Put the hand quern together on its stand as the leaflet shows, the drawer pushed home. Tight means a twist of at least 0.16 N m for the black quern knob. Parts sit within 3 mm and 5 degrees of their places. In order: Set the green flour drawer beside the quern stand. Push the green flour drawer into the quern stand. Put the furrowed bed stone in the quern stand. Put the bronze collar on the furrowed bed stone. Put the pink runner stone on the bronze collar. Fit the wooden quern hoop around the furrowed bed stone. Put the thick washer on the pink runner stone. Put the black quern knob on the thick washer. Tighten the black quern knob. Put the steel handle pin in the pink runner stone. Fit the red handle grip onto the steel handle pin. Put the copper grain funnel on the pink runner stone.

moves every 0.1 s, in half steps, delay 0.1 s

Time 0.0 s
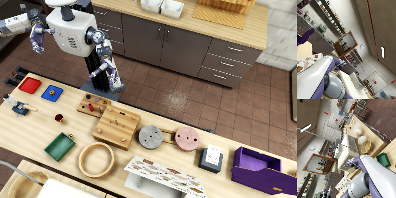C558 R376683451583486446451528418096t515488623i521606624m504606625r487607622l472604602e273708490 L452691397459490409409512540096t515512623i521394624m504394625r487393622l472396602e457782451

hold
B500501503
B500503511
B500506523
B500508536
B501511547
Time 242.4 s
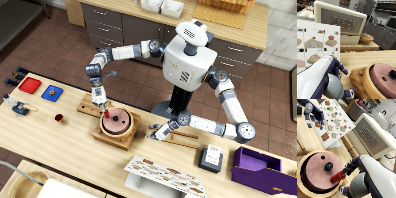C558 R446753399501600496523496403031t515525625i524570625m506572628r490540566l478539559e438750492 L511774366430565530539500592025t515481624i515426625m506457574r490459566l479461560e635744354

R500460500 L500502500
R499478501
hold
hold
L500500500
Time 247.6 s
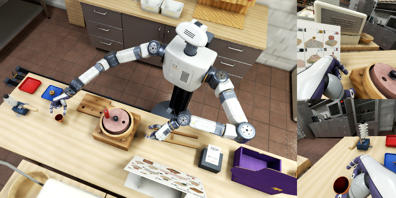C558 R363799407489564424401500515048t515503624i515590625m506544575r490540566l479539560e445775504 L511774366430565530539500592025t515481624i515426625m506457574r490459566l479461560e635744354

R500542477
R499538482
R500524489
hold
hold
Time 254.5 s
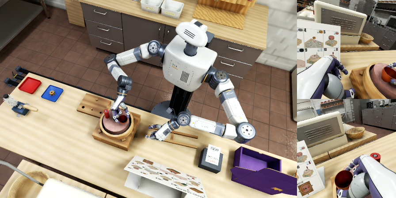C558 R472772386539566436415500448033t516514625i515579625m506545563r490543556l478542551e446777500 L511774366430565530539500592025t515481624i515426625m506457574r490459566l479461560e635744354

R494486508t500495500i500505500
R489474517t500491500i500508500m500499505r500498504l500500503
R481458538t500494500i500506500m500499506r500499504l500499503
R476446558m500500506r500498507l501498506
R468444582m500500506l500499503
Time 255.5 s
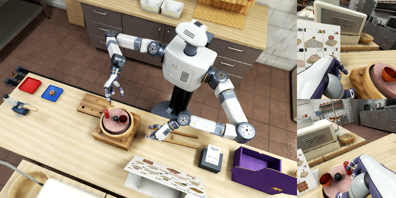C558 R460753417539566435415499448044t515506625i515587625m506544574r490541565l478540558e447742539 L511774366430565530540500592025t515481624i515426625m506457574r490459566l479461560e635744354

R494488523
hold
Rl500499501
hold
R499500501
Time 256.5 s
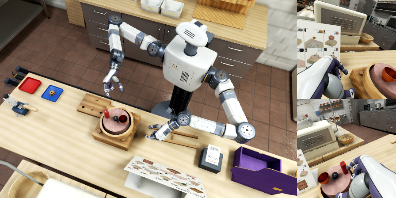C558 R460752419539566435415500448044t515506625i515587625m506544574r490541566l478539560e451730545 L511774366430565530539500592025t515481624i515426625m506457574r490459566l479461560e635744354

hold
hold
hold
hold
hold
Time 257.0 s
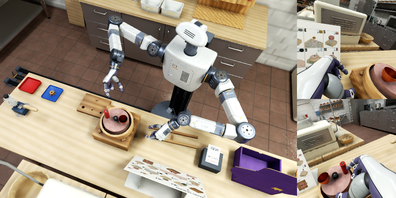C558 R460752419539566435415500448044t515506625i515587625m506544574r490541566l478539560e451730545 L511774366430565530539500592025t515481624i515426625m506457574r490459566l479461560e635744354

done
